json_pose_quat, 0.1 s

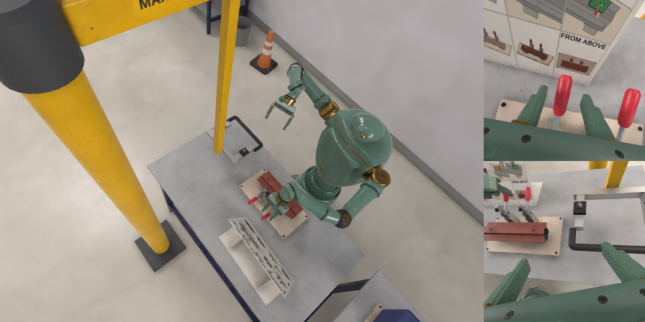R 452 -252 348, 57 34 -75, 51 -86 0, 106. L 667 157 167, 47 13 -87, 25 -97 -1, 50. Base. Camera 1128 437 1566, -29 -39 -88, -91 41 12
{"right": {"position": [0.452, -0.252, 0.348], "rotation": [0.095, -0.901, -0.245, -0.344], "gripper": 0.106}, "left": {"position": [0.667, 0.157, 0.167], "rotation": [0.037, -0.960, -0.121, -0.251], "gripper": 0.050}, "base": [0.000, 0.000, 0.000]}

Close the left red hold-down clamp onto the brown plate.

{"right": {"position": [0.451, -0.252, 0.348]}, "left": {"position": [0.678, 0.161, 0.149], "rotation": [0.036, -0.959, -0.120, -0.253]}}
